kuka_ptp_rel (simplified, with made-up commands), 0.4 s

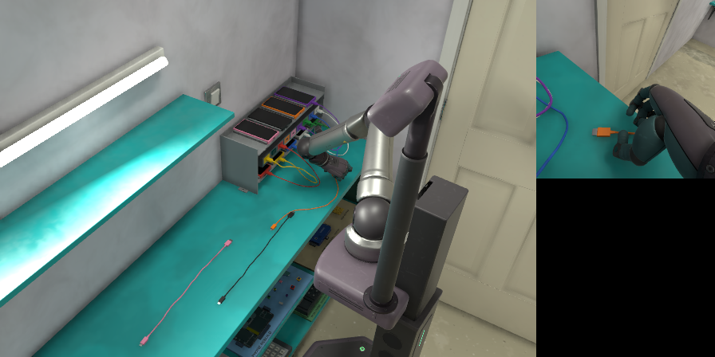R joints 62 71 41 83 86 -78 -1, 422 -443 838, 20 -39 -90, -89 -46 0, 14, tips 17 27 106, 17 68 108, 7 43 74, -10 40 66, -21 39 59. Torso joints 726. Base. Camera -342 1022 2165, 46 -61 -64, -79 -61 1

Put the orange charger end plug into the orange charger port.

PTP_REL {A1 0.29, A2 0.15, A3 -0.58, A4 0.40, A5 -2.17, A6 2.22, A7 -1.75}
GRIP(14.6)
